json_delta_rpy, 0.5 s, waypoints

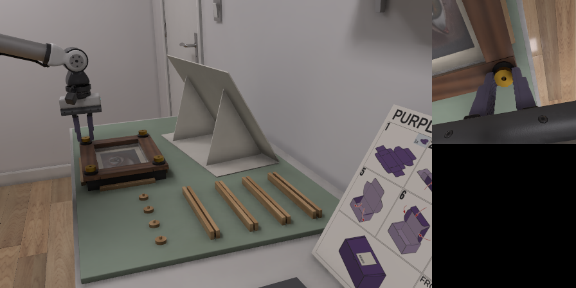R 573 318 75, 1 0 -100, -91 41 -1, 23. Base. Camera 97 -893 456, 59 74 -32, 77 -63 -4

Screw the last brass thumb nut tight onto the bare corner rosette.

{"arm": {"position": {"x": -0.6, "y": 0.4, "z": 0.9}, "rotation": {"roll": 0.0, "pitch": 0.0, "yaw": -65.8}, "grip": 0.14}, "base": {"forward": 0.0, "left": 0.1, "turn_left": 0.0}}
